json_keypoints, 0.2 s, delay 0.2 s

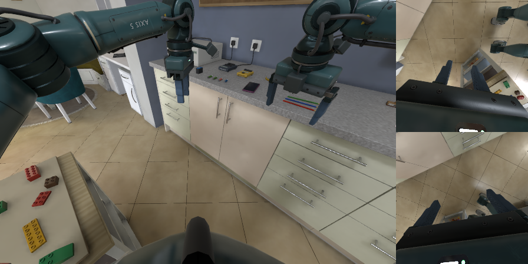R 452 -252 299, 13 -17 -98, -80 -60 0, 110. L 549 47 294, -1 0 -100, -97 23 1, 45. Base. Head 0 40. Camera 114 0 503, 76 0 -64, 0 -100 0
{"right": {"points": [436.2, -232.2, 416.7, 503.6, -213.0, 299.5, 399.9, -291.4, 299.2]}, "left": {"points": [549.7, 47.1, 413.6, 517.1, 54.5, 293.8, 580.7, 39.8, 293.3]}, "base": [0.0, 0.0, 0.000], "head": [0.000, 0.701]}

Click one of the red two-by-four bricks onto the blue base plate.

{"right": {"points": [436.0, -231.8, 416.8, 503.4, -212.6, 299.7, 399.8, -291.1, 299.3]}, "left": {"points": [549.6, 47.4, 413.6, 517.0, 54.9, 293.8, 580.5, 40.1, 293.3]}, "base": [71.3, -36.2, 0.069], "head": [-0.001, 0.702]}
